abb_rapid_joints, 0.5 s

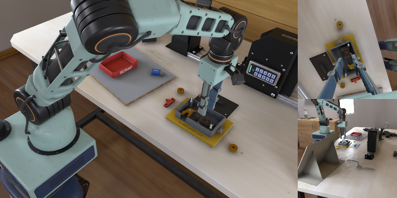R joints 87 36 68 101 -35 68 -92, 400 -288 99, 0 1 -100, -99 12 0, 31. Torso joints 382. Base. Camera -205 -543 697, 57 46 -68, 65 -76 4
MoveAbsJ [87.4,35.8,68.1,101.0,-35.0,68.4,-92.2], vmax, fine, tool0;
g_MoveTo 30.8;
Set_torso [382.5];
Set_base [0.0,0.0,0.0];

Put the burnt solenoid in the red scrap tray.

MoveAbsJ [87.7,39.3,67.9,101.9,-39.3,66.8,-97.7], vmax, fine, tool0;
